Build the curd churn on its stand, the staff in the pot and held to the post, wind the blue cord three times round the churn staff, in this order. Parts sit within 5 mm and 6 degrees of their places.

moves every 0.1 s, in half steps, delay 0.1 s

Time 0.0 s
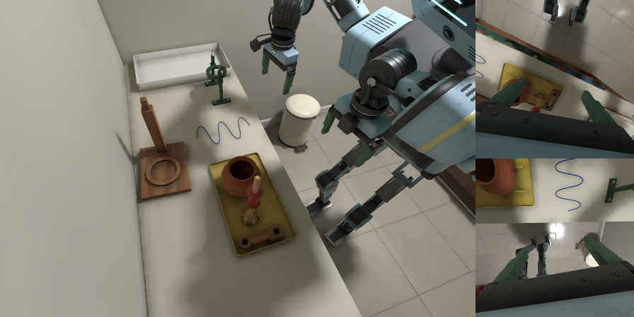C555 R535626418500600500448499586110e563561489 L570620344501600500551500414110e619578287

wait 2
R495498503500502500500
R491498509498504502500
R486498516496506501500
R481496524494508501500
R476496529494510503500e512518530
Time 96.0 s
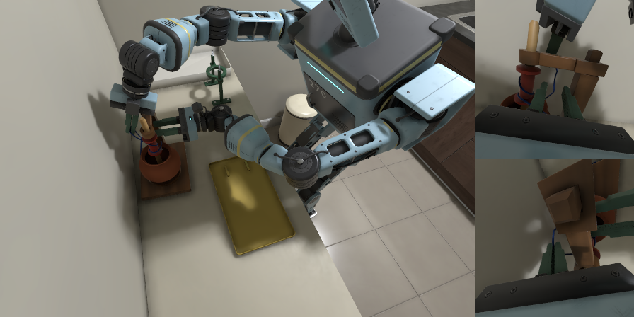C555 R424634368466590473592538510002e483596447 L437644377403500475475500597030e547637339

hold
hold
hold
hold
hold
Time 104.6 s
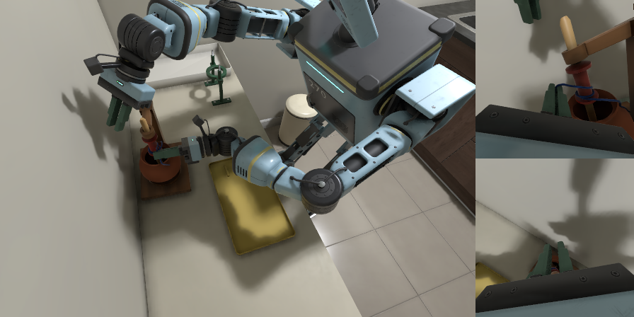C555 R429609349456579458416479549013e491586435 L443644351404500472477557579002e556634320

hold
L500500500500500500512
hold
hold
hold
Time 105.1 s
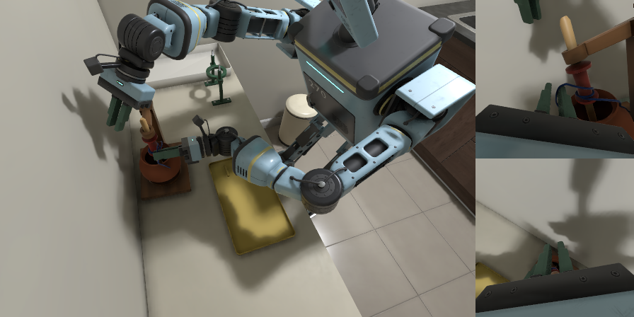C555 R429609349456580458416479549013e491586435 L443644351404500472477557579014e556634320

hold
hold
hold
R504502496502494500500 L499498492500498500500
R511508495506488501500 L498498482500498502500
R521516490512480503500 L498496466500496504500
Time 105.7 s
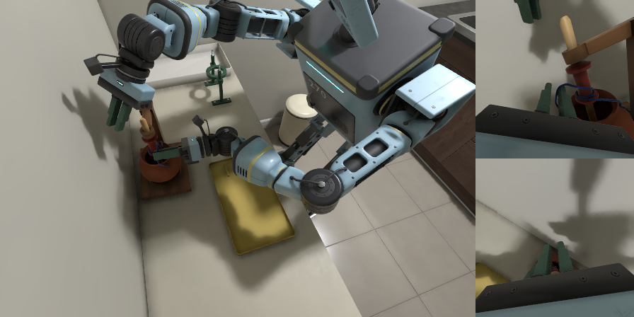C555 R429609349456580458415478548013e491586435 L443644351404500472477557579014e556634320

R530520485515472506500 L499494452498496504500
R536522484519468506500 L500486446
R536524484519466506500 L502482444500498502500
R538524484519464506500 L506478446500498502500
R536524484519464506500e510500483 L507478448
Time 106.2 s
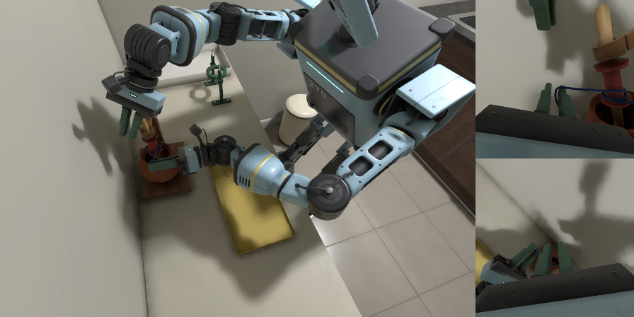C555 R437614345463584460407469521013e492588433 L442641338405497469473557577014e559632315

R536524484519466506500 L507478456
R532522485519468506500 L505482468
R525518491516474504500 L504490482
R517512494510484503500
R508506497504492502500 L500500498
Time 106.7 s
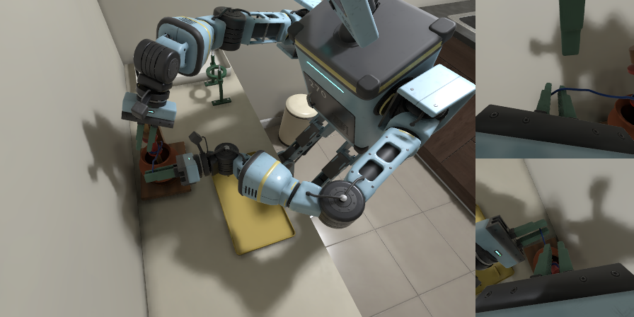C555 R445620341470589465408464486013e494589428 L444636328405497469472557577014e563629309

hold
hold
L500502500
hold
hold
L497502506500500500493
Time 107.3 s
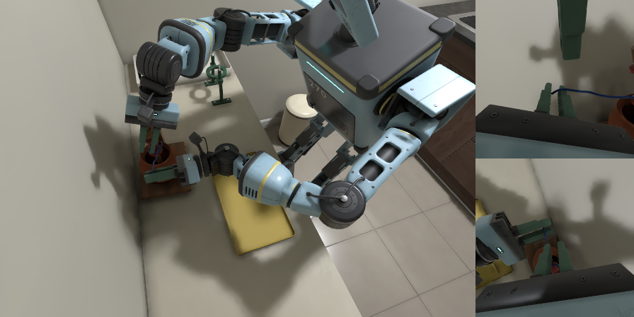C555 R446621341470589465409463482013e495589428 L444636328405497469472558577014e563629309

L497504510500500500493
L499504506500500500494
hold
R500500500 L500500500500500500495
hold
